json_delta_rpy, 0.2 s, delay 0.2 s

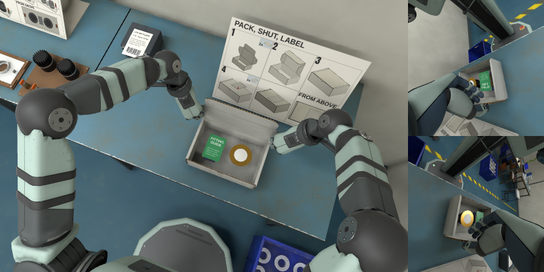R 539 -163 994, 36 3 -93, -68 69 -25, 16, tips 12 18 105, 18 47 106, 4 47 105, -10 48 103. L 543 118 989, 35 -3 -94, 69 68 24, 13, tips 12 -21 105, 18 -46 106, 3 -46 105, -10 -51 103. Base. Camera 250 -38 1777, 28 11 -95, 36 -93 -1

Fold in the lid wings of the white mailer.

{"right": {"position": {"x": -3.7, "y": 5.7, "z": 0.7}, "rotation": {"roll": 1.6, "pitch": 1.1, "yaw": -7.9}, "grip": 0.00, "thumb": {"thumb_x": 0.9, "thumb_y": 10.8, "thumb_z": -3.8}, "index": {"index_x": 0.1, "index_y": -2.7, "index_z": -2.6}, "middle": {"middle_x": 0.0, "middle_y": 0.7, "middle_z": -1.9}}, "left": {"position": {"x": -3.7, "y": -5.2, "z": -0.3}, "rotation": {"roll": -1.7, "pitch": 1.4, "yaw": 7.9}, "grip": 0.00, "thumb": {"thumb_x": 1.8, "thumb_y": -11.0, "thumb_z": -2.9}, "index": {"index_x": -0.9, "index_y": 5.1, "index_z": -2.4}, "middle": {"middle_x": 0.0, "middle_y": 3.0, "middle_z": -0.2}, "ring": {"ring_x": 0.0, "ring_y": 1.5, "ring_z": -0.8}}}
